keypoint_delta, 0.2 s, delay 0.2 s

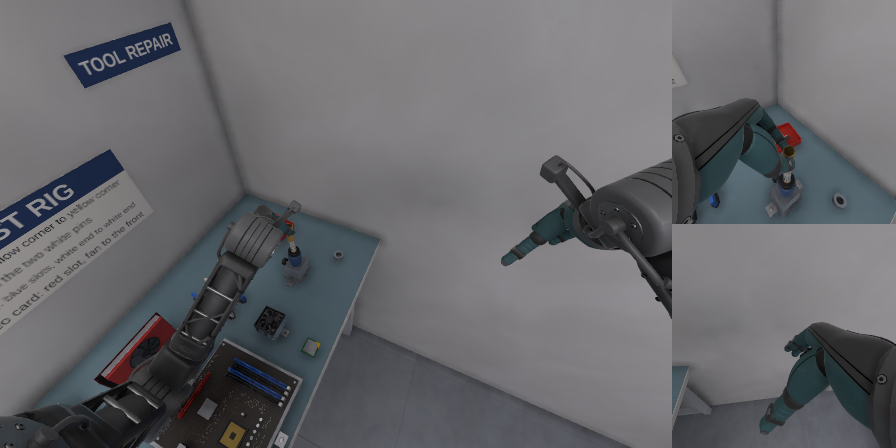R 315 365 283, -24 96 16, 78 9 61, 96, tips 15 -12 123, 21 106 124, 4 106 125, -13 107 122. L -120 514 446, 40 83 39, 70 0 -72, 5, tips 15 -32 124, 15 -61 126, 7 -44 67, -10 -41 59. Base. Camera 1527, 0 75 67, 100 0 0

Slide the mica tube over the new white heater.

L500527498497500504503500497t501492498i501507498m500500500r500500500
